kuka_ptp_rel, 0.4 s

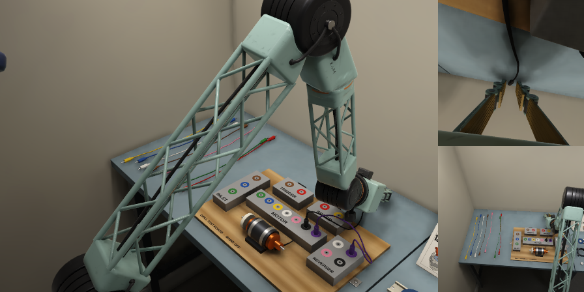R joints 98 42 127 160 46 5, -14 -879 27, 13 -83 -54, 99 16 0, 31. Torso joints 28. Camera -551 133 897, 67 -51 -55, -62 -78 -4

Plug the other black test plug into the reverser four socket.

GRIP(0.0)
